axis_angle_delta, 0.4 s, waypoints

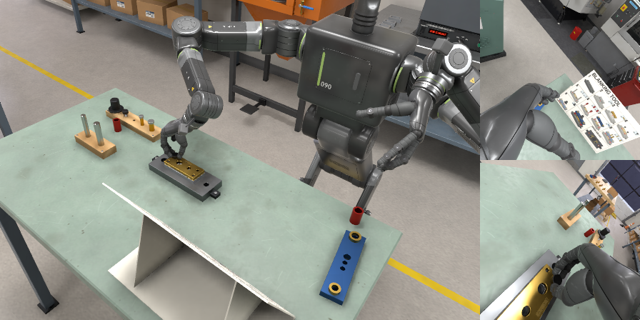R 445 -335 68, 1 0 -100, 25 -97 0, 14, tips 15 31 124, 24 60 125, 6 61 124, -10 43 56, -22 42 51. L 405 215 370, 57 -68 -47, -55 -73 40, 96, tips 15 12 123, 21 -106 124, 4 -106 125, -13 -107 122, -28 -104 102. Base. Camera 1087 369 816, -63 -45 -63, -61 79 5

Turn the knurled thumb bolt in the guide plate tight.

right position: 0.0 -0.1 0.0; rotation: -0.05 0.04 1.00 5.2; gripper: 1.3; thumb: 0.0 -0.1 0.0; index: 0.0 0.1 0.0; middle: 0.0 0.1 0.0; ring: 0.0 0.0 0.0; little: 0.1 -0.1 0.1
left position: 0.0 0.0 0.0
base: 0.0 0.0 0.0
